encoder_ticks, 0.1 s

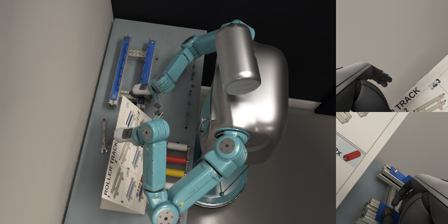R joints 38 21 -62 116 2 -103 74, 428 -80 864, 0 0 -100, 98 -22 0, 12, tips 17 27 107, 18 66 108, 7 43 74. L joints 71 49 -32 134 64 -115 59, 419 236 1142, 0 0 -100, -100 0 0, 96, tips 15 12 123, 21 -106 124, 4 -106 125. Torso joints 328. Base. Camera 262 657 2365, 2 -42 -91, -99 -14 4
2477,2282,1345,3371,2069,881,2884,12,17,27,107,18,66,108,7,43,74,2853,2608,1683,3577,2781,734,2725,96,15,12,123,21,-106,124,4,-106,125,328,0,0,2048

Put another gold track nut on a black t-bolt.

2479,2282,1349,3380,2072,872,2882,12,18,28,107,18,65,108,7,43,73,2853,2608,1683,3577,2781,734,2725,96,15,12,123,21,-106,124,4,-106,125,328,0,0,2048
